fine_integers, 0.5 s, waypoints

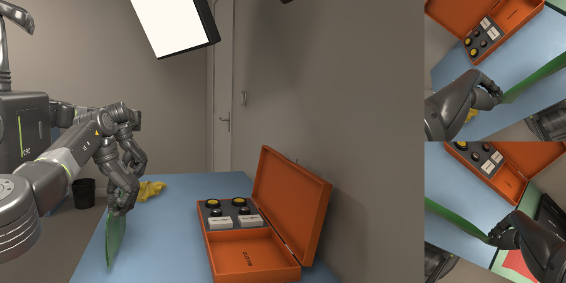R 329 -163 955, -34 0 -94, 94 0 -34, 0, tips 15 38 126, 24 50 126, 6 51 126, -10 41 61, -21 40 55. L 326 86 955, -34 0 -94, -94 -1 34, 0, tips 15 -37 125, 25 -49 125, 6 -51 125, -10 -41 61, -22 -40 55. Base. Camera 478 -867 1267, 14 97 -19, 99 -14 0
32890,-16268,95545,-20284,-20341,3599,0,1485,3842,12590,2409,5019,12571,647,5147,12638,-955,4139,6109,-2118,4045,5508,32620,8592,95543,20374,-20269,-3603,0,1524,-3750,12509,2506,-4947,12537,635,-5117,12503,-1034,-4098,6067,-2175,-4047,5521,0,0,0

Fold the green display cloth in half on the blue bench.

40276,-16282,90175,-20279,-20338,3595,0,1582,4822,12325,2259,4538,12408,574,4689,12463,-962,4154,6101,-2092,4043,5495,40050,8635,90060,20384,-20267,-3592,2,1570,-4507,12231,2326,-4493,12365,614,-4894,12399,-1053,-4127,6055,-2143,-4043,5523,3,22,0
